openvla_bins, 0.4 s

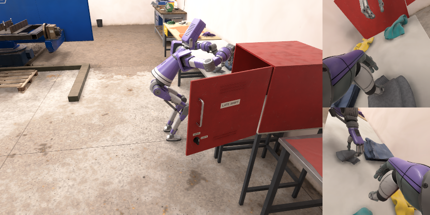R 679 -435 2271, 5 82 56, 52 -50 69, 42, tips 15 18 125, 21 75 125, 4 75 126, -12 76 122. L 645 -462 2551, 9 91 41, -63 -26 73, 48, tips 15 -15 124, 21 -78 125, 4 -78 125, -13 -79 121. Base. Camera 1742, 0 -87 -50

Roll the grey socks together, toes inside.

128 128 128 128 128 128 111 128 128 128 128 128 128 128 128 128 128 128 128 114 107 134 112 134 117 142 128 129 128 128 127 128 128 127 128 128 127 128 128 128 128
